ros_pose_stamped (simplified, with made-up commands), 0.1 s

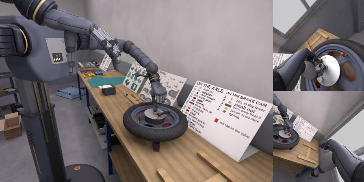R 470 -241 459, 21 15 -97, 79 55 26, 96, tips 15 -11 124, 21 103 125, 4 105 126, -13 105 122, -28 103 103. L 562 191 164, 2 -3 -100, -60 80 -4, 11, tips 15 -28 124, 16 -66 125, 6 -43 73, -10 -41 65, -22 -40 59. Base. Camera 694 -568 523, -29 89 -34, 95 32 2
right_pose: {position: {x: 0.4697, y: -0.2412, z: 0.4587}, orientation: {x: 0.458, y: 0.880, z: 0.115, w: 0.061}}
right_gripper: {position: 0.0960}
right_thumb: {thumb_x: 0.0152, thumb_y: -0.0106, thumb_z: 0.1236}
right_index: {index_x: 0.0209, index_y: 0.1030, index_z: 0.1251}
right_middle: {middle_x: 0.0037, middle_y: 0.1048, middle_z: 0.1256}
right_ring: {ring_x: -0.0128, ring_y: 0.1050, ring_z: 0.1217}
right_little: {little_x: -0.0276, little_y: 0.1031, little_z: 0.1029}
left_pose: {position: {x: 0.5617, y: 0.1906, z: 0.1639}, orientation: {x: -0.315, y: 0.949, z: -0.018, w: 0.006}}
left_gripper: {position: 0.0109}
left_thumb: {thumb_x: 0.0152, thumb_y: -0.0281, thumb_z: 0.1242}
left_index: {index_x: 0.0155, index_y: -0.0657, index_z: 0.1252}
left_middle: {middle_x: 0.0065, middle_y: -0.0425, middle_z: 0.0730}
left_ring: {ring_x: -0.0099, ring_y: -0.0406, ring_z: 0.0648}
left_little: {little_x: -0.0220, little_y: -0.0402, little_z: 0.0586}
base: {forward: 0.0000, left: 0.0000, turn_left: 0.000}

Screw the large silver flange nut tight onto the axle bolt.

right_pose: {position: {x: 0.4697, y: -0.2408, z: 0.4591}, orientation: {x: 0.458, y: 0.880, z: 0.115, w: 0.061}}
right_thumb: {thumb_x: 0.0152, thumb_y: -0.0109, thumb_z: 0.1232}
right_index: {index_x: 0.0209, index_y: 0.1045, index_z: 0.1250}
right_middle: {middle_x: 0.0045, middle_y: 0.1048, middle_z: 0.1256}
right_ring: {ring_x: -0.0128, ring_y: 0.1058, ring_z: 0.1217}
right_little: {little_x: -0.0274, little_y: 0.1028, little_z: 0.1031}
left_pose: {position: {x: 0.5605, y: 0.1899, z: 0.1643}, orientation: {x: -0.418, y: 0.908, z: -0.019, w: 0.011}}
left_gripper: {position: 0.0112}
left_thumb: {thumb_x: 0.0154, thumb_y: -0.0285, thumb_z: 0.1242}
left_index: {index_x: 0.0154, index_y: -0.0651, index_z: 0.1252}
left_middle: {middle_x: 0.0066, middle_y: -0.0431, middle_z: 0.0738}
left_ring: {ring_x: -0.0099, ring_y: -0.0407, ring_z: 0.0655}
left_little: {little_x: -0.0215, little_y: -0.0397, little_z: 0.0591}
base: {forward: 0.0000, left: 0.0001, turn_left: 0.000}
